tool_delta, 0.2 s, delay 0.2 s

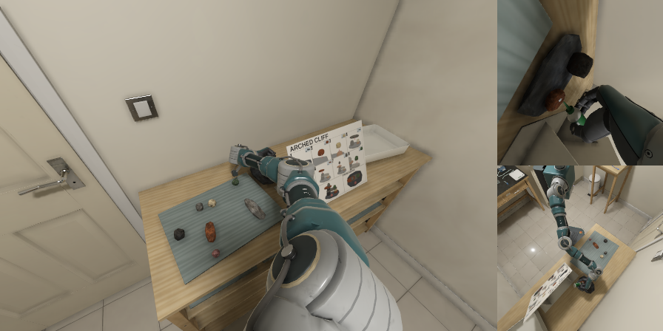R 136 596 669, 89 41 -21, 14 20 97, 25, tips 16 27 124, 24 67 126, 7 66 125, -10 43 56, -22 42 51. Base. Head -57 41. Camera 671, 0 66 75, 100 0 0

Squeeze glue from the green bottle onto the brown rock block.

R492498496500500500485t500518495i499491498m499491497r500500500l500500500 B500500500 E501500
